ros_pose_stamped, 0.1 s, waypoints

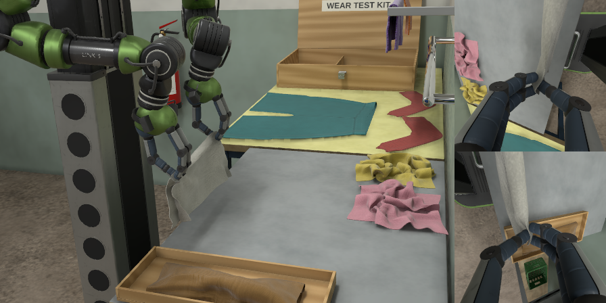R 166 -208 983, 33 0 -94, 94 0 33, 0, tips 0 -8 145, 12 6 147, -12 5 146. L 172 47 983, 33 0 -94, -94 0 -33, 0, tips 0 17 143, 12 3 144, -12 5 143. Base. Camera 628 -1185 1405, -32 89 -34, 95 32 -5
right_pose: {position: {x: 0.1663, y: -0.2083, z: 0.9831}, orientation: {x: 0.699, y: 0.695, z: 0.117, w: 0.119}}
right_gripper: {position: 0.0000}
right_thumb: {thumb_x: 0.0000, thumb_y: -0.0076, thumb_z: 0.1453}
right_index: {index_x: 0.0115, index_y: 0.0055, index_z: 0.1468}
right_middle: {middle_x: -0.0115, middle_y: 0.0051, middle_z: 0.1465}
left_pose: {position: {x: 0.1723, y: 0.0471, z: 0.9829}, orientation: {x: -0.695, y: 0.698, z: -0.120, w: 0.120}}
left_gripper: {position: 0.0000}
left_thumb: {thumb_x: 0.0000, thumb_y: 0.0172, thumb_z: 0.1431}
left_index: {index_x: 0.0115, index_y: 0.0035, index_z: 0.1442}
left_middle: {middle_x: -0.0115, middle_y: 0.0049, middle_z: 0.1434}
base: {forward: 0.0000, left: 0.0000, turn_left: 0.000}

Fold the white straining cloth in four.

right_pose: {position: {x: 0.1572, y: -0.2085, z: 0.9915}, orientation: {x: 0.698, y: 0.695, z: 0.119, w: 0.121}}
right_thumb: {thumb_x: 0.0000, thumb_y: 0.0153, thumb_z: 0.1328}
right_index: {index_x: 0.0115, index_y: -0.0126, index_z: 0.1373}
right_middle: {middle_x: -0.0115, middle_y: -0.0115, middle_z: 0.1381}
left_pose: {position: {x: 0.1602, y: 0.0476, z: 0.9913}, orientation: {x: -0.695, y: 0.698, z: -0.121, w: 0.120}}
left_thumb: {thumb_x: 0.0000, thumb_y: 0.0019, thumb_z: 0.1369}
left_index: {index_x: 0.0115, index_y: 0.0154, index_z: 0.1377}
left_middle: {middle_x: -0.0115, middle_y: 0.0150, middle_z: 0.1379}
base: {forward: -0.0001, left: 0.0000, turn_left: 0.000}
